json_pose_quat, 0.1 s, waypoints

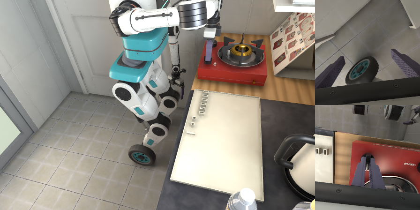R 371 -36 891, 0 0 -100, -1 100 0, 11. L 100 319 289, -2 -6 -100, 88 -48 1, 128. Base. Camera 463 -1016 1512, -27 67 -69, 95 30 -8
{"right": {"position": [0.371, -0.036, 0.891], "rotation": [0.000, -0.005, 1.000, -0.001], "gripper": 0.011}, "left": {"position": [0.100, 0.319, 0.289], "rotation": [0.019, 0.859, 0.512, -0.026], "gripper": 0.128}, "base": [0.000, 0.000, 0.000]}

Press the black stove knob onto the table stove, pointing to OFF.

{"right": {"position": [0.371, -0.036, 0.885], "rotation": [0.000, 0.003, 1.000, 0.001], "gripper": 0.000}, "left": {"position": [0.101, 0.318, 0.288], "rotation": [0.020, 0.856, 0.516, -0.027]}}
